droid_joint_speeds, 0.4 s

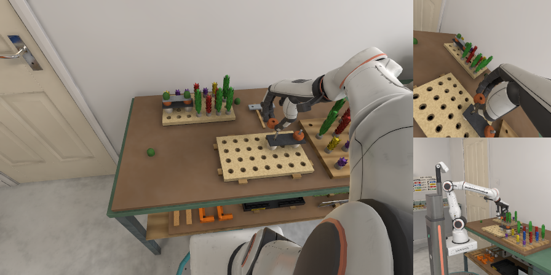R joints 36 -19 126 23 65 -92, 456 -121 174, 6 3 -100, 94 33 7, 26, tips 21 40 176, 34 88 178, 9 87 177, -14 61 79, -31 60 72. Torso joints 326. Base. Camera 17 148 629, 65 -7 -76, -10 -100 0

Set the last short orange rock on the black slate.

[0.18, 0.04, 0.05, 0.06, 0.07, -0.29, 0.92, 0.000, 0.000, 0.000, 0.000, 0.000, 0.000, 0.000, 0.000, 0.000, 0.000, 0.000, 0.000, 0.000, 0.000, 0.000, 0.000, 0.000, 0.000, 0.000]
